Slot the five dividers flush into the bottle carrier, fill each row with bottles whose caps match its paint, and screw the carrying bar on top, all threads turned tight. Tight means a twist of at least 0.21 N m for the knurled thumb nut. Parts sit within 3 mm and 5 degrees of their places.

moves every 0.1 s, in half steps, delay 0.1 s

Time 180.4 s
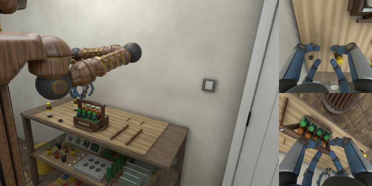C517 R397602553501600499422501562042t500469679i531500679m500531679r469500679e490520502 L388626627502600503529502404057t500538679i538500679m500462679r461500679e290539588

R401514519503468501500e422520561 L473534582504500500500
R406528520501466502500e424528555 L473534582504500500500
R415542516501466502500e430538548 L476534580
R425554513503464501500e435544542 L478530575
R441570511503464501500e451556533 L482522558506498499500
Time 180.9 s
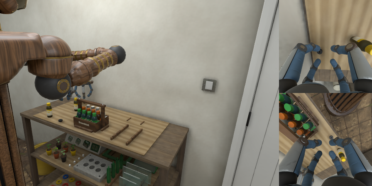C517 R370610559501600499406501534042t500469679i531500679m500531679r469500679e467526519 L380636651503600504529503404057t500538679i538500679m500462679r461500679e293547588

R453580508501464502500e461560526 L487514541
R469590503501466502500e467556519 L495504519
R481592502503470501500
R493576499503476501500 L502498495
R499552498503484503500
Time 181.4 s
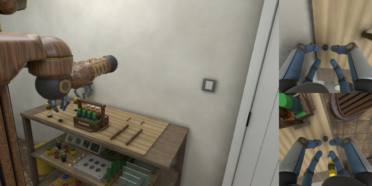C517 R360634561501600499400501502042t500469679i531500679m500531679r469500679e455541526 L378640659503600506530505405057t500538679i538500679m500462679r461500679e296550589

R501528497503492501500
hold
hold
hold
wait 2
R505498496 L505496496
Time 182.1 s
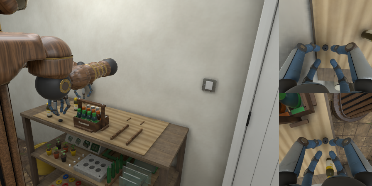C517 R360639561500600500400500497042t500469679i531500679m500531679r469500679e455545526 L378640659503600506530505405057t500538679i538500679m500462679r461500679e295550589

hold
hold
hold
R499522498 L502520499t500498500i497500500m500502500r503500500
R499544498e494526501 L503540501t500492500i495500500m500508500r508500500
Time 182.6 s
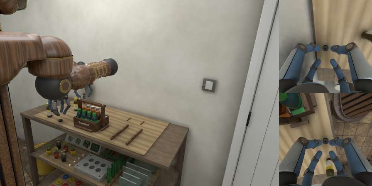C517 R360640561500600500400500497042t500469679i531500679m500531679r469500679e455545526 L378640659503600506530505405056t500538679i538500679m500462679r461500679e296550589

R502544499e492526501 L503544501t500496500i495500500m500510500r510500500
R501534497e494524501 L502534499t500495500i495500500m500505500r505500500
R500530496e500520500 L501530497t500496500i495500500m500504500r504500500
R501524497e500514500 L502520499t500499500i498500499m500502499r502500499
R501518497 L501516497t500495498i492500497m500509497r510500497
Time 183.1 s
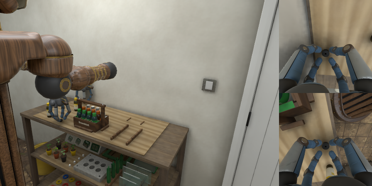C517 R360651561500600500400500497042t500469679i531500679m500531679r469500679e454551526 L379651659503600506530505405040t500530679i531500679m500470679r470500679e298556589

R501514497 L501512497t500498499i497500499m500502499r503500499
Lt500494498i491500497m500507497r508500497
L501500497t500491496i487500494m500512494r512500494
Lt500491496i486500493m500513493r513500493
Lt500505503i506500503m500492504r492500503
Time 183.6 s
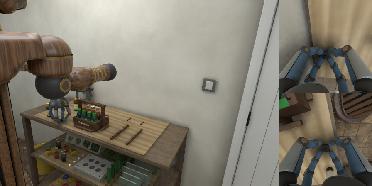C517 R360654561500600500400500497042t500469679i531500679m500531679r469500679e454553526 L379654660503600506530505405023t500523676i522500676m500480675r479500676e299558589

Lt500507503i508500504m499490505r490501504
Lt500507504i509499505m499489506r489501505
Lt500502501i503500502m500496502r496500502
Rt500504500i496500500m500497500r503500500 Lt500496500i496500500m500504500r504500500
Rt500509500i491500500m500491500r509500500 Lt500490499i489500499m500511499r511500499
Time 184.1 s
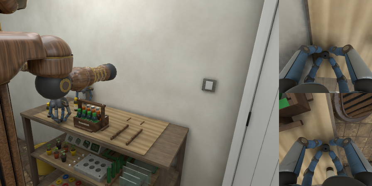C517 R360654561500600500400500497042t500469679i531500679m500531679r469500679e454553526 L379654660503600506530505405041t500530680i530500680m500470680r469500680e299558589

Rt500512500i488500500m500488500r512500500 Li492500499m500509499r509500499
Rt500511500i488500500m500488500r512500500 Lt500493497i489500495m500511495r510500495
Rt500503499i495500498m500495498r504500498 Lt500489494i483500490m500517490r516500491
R501500497t500507494i489500492m500489492r510500493 Lt500486492i479500488m500521488r520500489
Rt500512491i481500487m500481487r518500488 Lt500487493r519500490
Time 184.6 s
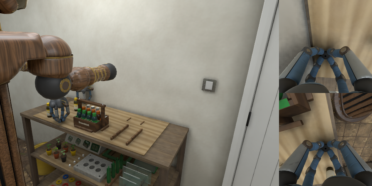C517 R360653561500600500400500497024t500479680i522500681m500522681r478500680e454553526 L379654659503600506530505405022t500521678i521500678m500479678r479500678e299558589

Rt500513492i481501488m500481488r518500489
R501494497i482501490m499482490 L501494497
R501480497500496500500 L501478497m500519490
R501464497500492500500 L500462496
R503450497500484500500e508472499 L502456490500496500500
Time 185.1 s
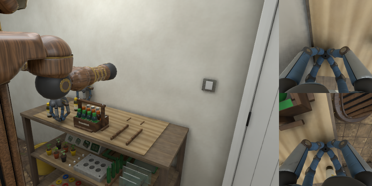C517 R360651562500600500400500495021t500480678i521499678m501521678r480500677e454552526 L379651660503600506530505405021t500520678i520501678m500479678r480500678e299557589

R505442496500474500500e507466497 L504456483497490499500
R508434494500468500500e514464496 L506464473497480499500
R512432493498464501500 L509474466499472498500
R519436494498464501500 L508480459497468499500
R523436492500464500500e526466489 L508474459497464499500
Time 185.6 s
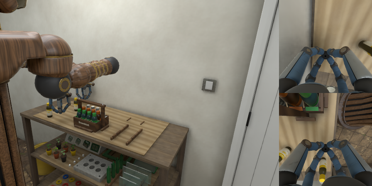C517 R363634561500600500406500467021t500480678i521499678m500521678r480500677e458543525 L380642653503600506546504411021t500520678i520501678m500479678r480500678e295551589

R527442488499464498500e523462488 L510476454497464499500
R532444488500464500500e530472484 L508476455496466500500
R536448487500464500500i482502490r517499491e538480481 L509478457496466500500
R542452486499464498500e537474479 L512476458497464499500
R547460484499466498500e538478477 L510480454498464501500i481498490m499519490r518501490
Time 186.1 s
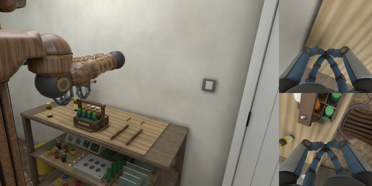C517 R370620559499600501421500439021t500480678i521499678m500521678r480500677e466533521 L382636643502600504571501430021t500520678i520501678m500479678r480500678e292546588

R549460483498466501500 L509476455498466501500
R556464482498464501500 L509474457497466499500
R559470481499464498500 L509476457496466500500
R564474481499464498500e550490465 L509478457496466500500
R569476478500464500500e553486457 L509478457497464499500
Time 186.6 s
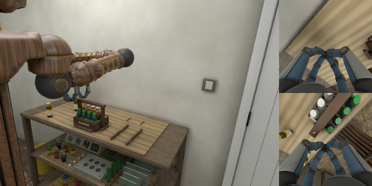C517 R386609554500600500450500413021t500480678i520499678m500521678r479500678e480529512 L385630630501600503592500461021t500520678i520500678m500479678r480501678e289541588

R572480475500464500500 L509476457498464501500
R574482474499464498500 L509476457498466501500
R576482475499466498500e554502450 L511476456498466501500
R576484475498466501500e553502446 L509478457496464502500
R576484475498464501500e551500443 L509478457498466501500
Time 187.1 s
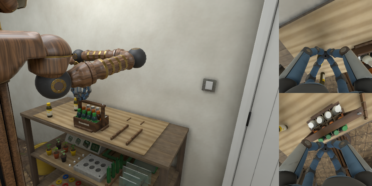C517 R407604548500600500483500401021t500480678i520499678m500521678r479500678e496526498 L388624618500600502600500495021t500520678i520500678m500479678r480501678e288537587

R576484475499464498500e549502441 L509478457498466501500
R575482476499464498500e548504440 L509476457498464501500
R575482476500464500500e543508439 L509476457498464501500
R575482476500464500500e541508438 L509476457498466501500
R573488477499466498500e537506440 L509478457498466501500
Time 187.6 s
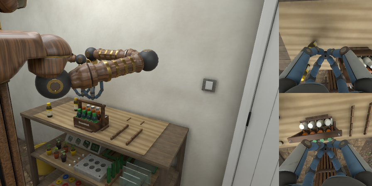C517 R428599541500600500519500402021t500480678i520499678m500521678r479500678e510527480 L390618607499600501595500530021t500520678i520500678m500479678r480501678e289532587

R563498479499466498500e528510450 L509478457498466501500
R547508484499468498500e524518461 L509478457496466502500t500487492i481500489r518500490
R528520490500474500500e513520479 L510478458496464502500
R511524495500482500500e503518497 L507478457498464501500
R502514499499492498500e502516504 L507478457498466501500
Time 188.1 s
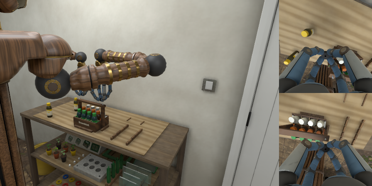C517 R442601537499600500546500411021t500480678i520499678m500521678r479500678e518530467 L393612595498600499580502560021t500520677i520500678m500479679r480500678e291527587

R499504498e500508504 L507476457498466501500
Re501504502 L507478457499464503500
R498498496 L509478457499466503500
L509476457499466503500
R499498498 L509478457498464501500
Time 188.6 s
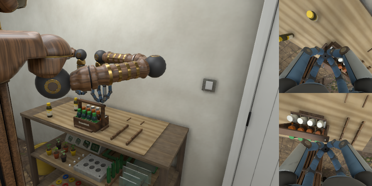C517 R442603537500600500548500412021t500480678i520499678m500521678r479500678e518532467 L395606583498600498555503584021t500520677i520500678m500479679r480500678e293521586

L508478459498464501500
Rm498483491r517498491 L507478457499466503500e517488499
L507478457499466503500
L507478457499466503500
L508482459499466503500
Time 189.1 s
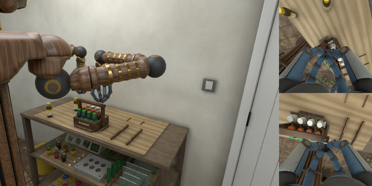C517 R442603538500600499548499412021t500480678i520500678m499521678r479499678e518532467 L398600572497600496523504597021t500520677i520500678m500479679r480500678e297515585

L506490464499466503500
L503502472499466503500
L503512481499468503500
L501518488498474501500
L499516494498482501500
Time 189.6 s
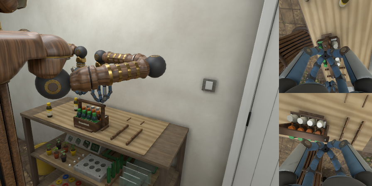C517 R442603537500600500548500412021t500480678i520500678m499521678r479499678e518532467 L400600564496600495490505599021t500520677i520500678m500479679r480500678e301510584

L498508496500490500500t500487493i481500490m500520489
L499502498
hold
hold
hold
Ri482500490m500483490r517500490
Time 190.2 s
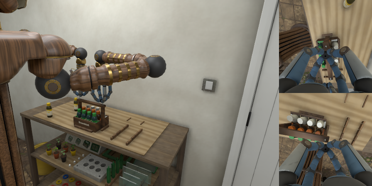C517 R442603537500600500548500412021t500480678i520500678m499521678r479499678e518532467 L400602564496600494484505599021t500520678i520500678m500479679r480500678e302510584

R497500499 L497500499
L496500500
hold
hold
R497498499 L497498499
R501502506503498501500 L492502501
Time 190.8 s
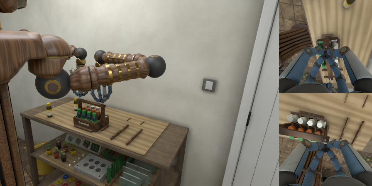C517 R442603538500600500548500412021t500480678i520499678m500521678r480500677e518532467 L399603564496600494484505599021t500520678i520500678m500479679r480500678e301510584

R503506512 L485506506
R504510514503500501500 L484510507503500501500
R502510514504500500500 L485510506
R501508506 L490508502
R498506501e496498506 L496506500
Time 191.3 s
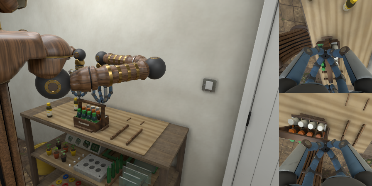C517 R443605541499600502549502413021t500480678i520499678m500521678r480500677e518534468 L396605566496600495484504599021t500520678i520500678m500479679r480500678e299511584

R497508499 L499506498
R499508498 L499508498
R498510496 L499510498
R498508496 L499510498i481499490r517501491
R499504498
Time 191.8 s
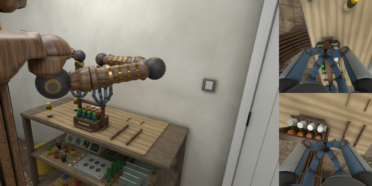C517 R443608541499600502549502413021t500480678i520499678m500521678r480500677e518535468 L396607566496600495484504599021t500520678i520500678m500479679r480500678e299512584

hold
hold
R499498498500504500500 L499498498500506500500
R499500498500528500500t500513493i482502490m498483491r517498491 L499500498500528500500
R499500498500552500500 L498500496500552500500
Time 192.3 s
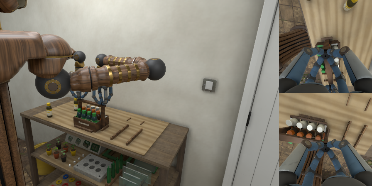C517 R443608541499600502548502412021t500480678i521499678m500521678r480500677e518535468 L396608566496600495486504599021t500520678i520500679m500479679r479501678e299513585

R499502498500562500500 L498502496500562500500
R499502498499564498500 L498502496500562500500
R497500497499564498500 L498502496500564500500
R497500499500564500500 L498504496500564500500
R499500498500562500500 L498502496500564500500
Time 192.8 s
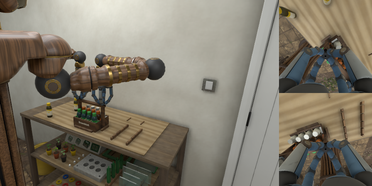C517 R443608541501600502492502400021t500480678i521499678m500521678r480500677e518535469 L396608566494600498541504591021t500520678i520500678m499480678r479501678e300516586

R498500496500562500500 L497502497500564500500
R497500499500564500500 L497502499500562500500
R497500499500564500500 L497502497500562500500
R497500499500562500500 L497502497502564499500
R497500499500562500500 L497500499500564500500
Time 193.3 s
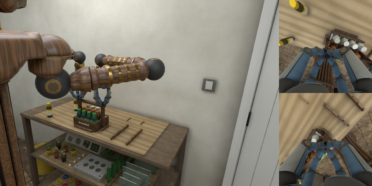C517 R443608541502600501436502424021t500480678i520500678m500521678r479500677e517536470 L396608566494600502586504550021t500520678i520500678m499479678r479501678e300518586

R497500499500564500500 L497502499500564500500
R497500499500564500500 L497502499500564500500
R497500499499562498500 L497500499500562500500
R497500499499562498500 L497500499500562500500
R497500499500562500500 L497502499502564499500
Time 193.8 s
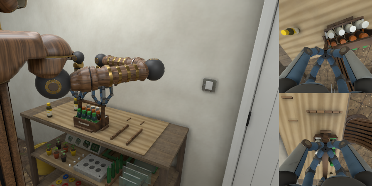C517 R443609541502600500405502469021t500480678i520499678m500521678r479500677e517536471 L396608566496600505600504496021t500520678i520500678m499479678r479501678e298521587

R497500499501562502500 L497502499502564499500i481500490m502519489r518499491
R497500499500564500500 L497502499500562500500
R497500499500564500500 L497500499500562500500
R497500499500562500500 L497500499500562500500
R497498499500562500500 L497502499500562500500
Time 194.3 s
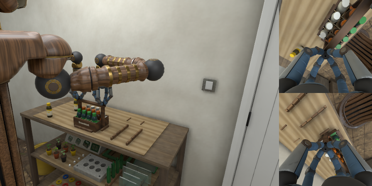C517 R443609541502600499407502536021t500480678i520499678m500521678r479500677e517537471 L396608566500600506575504434021t500520678i520500679m500479678r479500678e296523587

R497500499500564500500 L497502499500564500500
R497500499500564500500 L498500501500564500500
R499500498500562500500 L498500501500562500500
R499500498500562500500 L498502501500562500500
R497500499500564500500 L498502501500562500500
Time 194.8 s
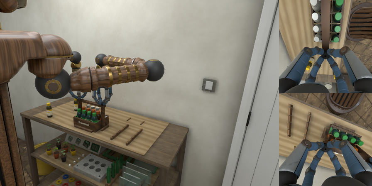C517 R443609541501600498440502580021t500480678i520499678m500521678r479500678e517537471 L396608566503600505529504404021t500520678i520500679m500479678r480500678e293526587

R499500498500564500500 L498500501500562500500
R499500498501562502500 L498502501499564498500
R499500498501562502500 L500502500499564498500
R499500498500564500500 L500500500500562500500
R499500498500564500500 L500502500500562500500
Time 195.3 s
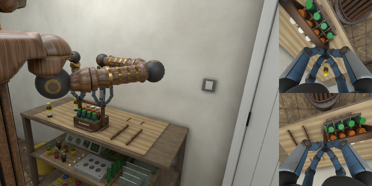C517 R443609541499600498503502600021t500480678i520500678m500521678r479500678e518538470 L396609566506600501462504408021t500520678i520501679m500480678r480500678e290529587

R499500498500562500500 L500502500500562500500i480500488m500519489r517501490
R499500498500562500500 L499500498500562500500
R499500498500562500500 L499500498500564500500
R499500498500564500500 L500502500500564500500
R499500498500564500500 L499502498500562500500
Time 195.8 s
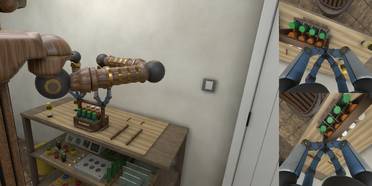C517 R443609541498600499561502579021t500480678i520500678m500521678r479500678e518539469 L396609566506600498416504447021t500520678i520501678m500480678r480501678e290532587

R499500498500562500500 L499500498500562500500
R499500498500562500500 L499500498500564500500
R499500498500550500500 L499500498500550500500
R499500498500524500500i482501490m499484492r517499491 L499500498500524500500
hold
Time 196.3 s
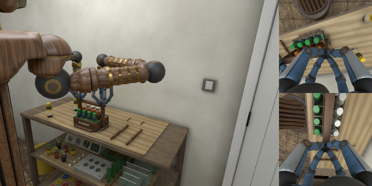C517 R443609541498600500593502536021t500480678i520500678m500521678r479500678e518539469 L396609566504600495400504498021t500520678i520500678m500480678r480501678e291535588

hold
R499496498502500499500t500511494i485501492m499487493r514499493e497492503 L501496497508500503500t500489494i484500491m500515492r514500493
R499492498503500497500t500504498i494500498m500495498r505500498 L503492497512500508500t500496498i494500497m500506497r505500498
R499492498501500497500t500499500i501500500m500501500r500500499 L503492497t500501500i501500500m500499500r499500500
R499494498499494498500t500499500r499500500 L501492497503492501500
